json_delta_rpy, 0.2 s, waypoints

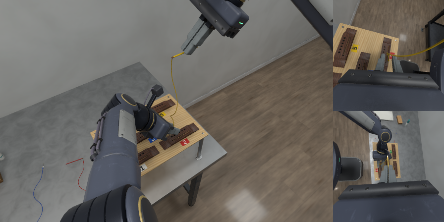R 544 -48 536, 21 52 -83, 96 7 28, 2. L 548 -9 249, -2 -65 -76, -97 -16 16, 20. Camera 211 187 800, 57 -30 -76, -49 -87 -3

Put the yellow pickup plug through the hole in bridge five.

{"right": {"position": {"x": -0.3, "y": 0.6, "z": 0.0}, "rotation": {"roll": -0.1, "pitch": 0.1, "yaw": 0.0}, "grip": 0.00}, "left": {"position": {"x": 0.4, "y": 0.0, "z": 0.1}, "rotation": {"roll": -0.1, "pitch": -0.1, "yaw": 0.0}}}
